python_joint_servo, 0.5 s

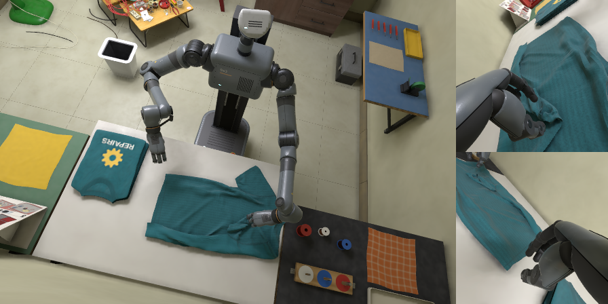R joints 6 54 -6 128 51 -65 12, 545 -248 146, 17 8 -98, 88 43 18, 23, tips 16 27 124, 25 67 125, 6 67 125, -14 67 121. L joints 53 31 -7 51 69 -85 -63, 709 269 86, 3 -7 -100, -40 91 -8, 22, tips 17 -19 124, 26 -72 125, 6 -43 75, -13 -40 67. Torso joints 621. Base. Camera 941 26 1324, -40 2 -92, -24 96 13
right.servo_j([0.101, 0.938, -0.110, 2.243, 0.888, -1.137, 0.216])
right.gripper.move(0.023)
right.move_thumb(0.016, 0.027, 0.124)
right.move_index(0.025, 0.067, 0.125)
right.move_middle(0.006, 0.067, 0.125)
right.move_ring(-0.014, 0.067, 0.121)
left.servo_j([0.927, 0.539, -0.127, 0.885, 1.211, -1.479, -1.094])
left.gripper.move(0.022)
left.move_thumb(0.017, -0.019, 0.124)
left.move_index(0.026, -0.072, 0.125)
left.move_middle(0.006, -0.043, 0.075)
left.move_ring(-0.013, -0.040, 0.067)
torso.move(0.621)
base.move(0.000, 0.000, 0.000)

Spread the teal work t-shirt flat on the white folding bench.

right.move_index(0.025, 0.066, 0.125)
right.move_middle(0.006, 0.066, 0.125)
right.move_ring(-0.014, 0.066, 0.120)
left.servo_j([0.967, 0.519, -0.143, 0.776, 1.211, -1.440, -1.154])
left.gripper.move(0.017)
left.move_thumb(0.017, -0.023, 0.123)
left.move_index(0.025, -0.070, 0.124)
left.move_middle(0.006, -0.044, 0.075)
left.move_ring(-0.013, -0.040, 0.066)
